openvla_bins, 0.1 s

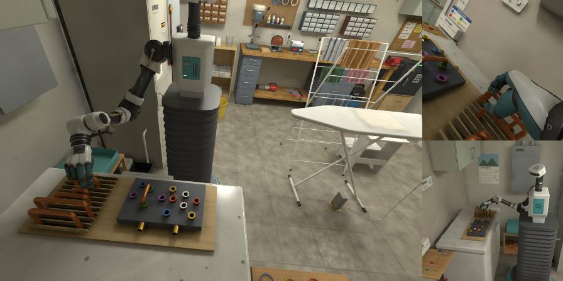R -429 150 686, 8 98 18, 37 14 -92, 27, tips 15 25 124, 24 68 125, 6 68 125, -10 41 66, -21 39 60. Base. Camera 695, 8 -79 -61

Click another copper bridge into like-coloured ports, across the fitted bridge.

120 128 127 126 139 135 73 128 128 128 128 128 128 128 128 128 128 128 128 128 128 128 128 128 128
